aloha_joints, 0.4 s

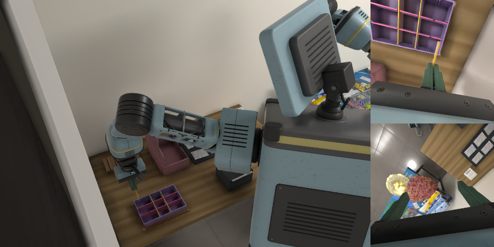R joints 130 1 -76 60 -75 113 -116, 485 10 457, 0 0 -100, 0 100 0, 110. L joints 52 133 -101 115 115 -30 3, 25 638 95, -1 0 -100, -65 76 1, 1. Torso joints 476. Base. Camera -695 190 1075, 74 22 -63, 25 -97 -5
[0.906, 2.327, -1.763, 2.002, 2.015, -0.525, 0.052, 0.01, 2.276, 0.019, -1.328, 1.043, -1.317, 1.980, -2.016, 1.00, 0.476, 0.000, 0.000, 0.000]

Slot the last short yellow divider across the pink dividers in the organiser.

[0.807, 2.353, -1.923, 2.182, 1.851, -0.265, 0.160, 0.00, 2.276, 0.018, -1.328, 1.040, -1.318, 1.980, -2.018, 1.00, 0.476, 0.000, 0.000, 0.000]
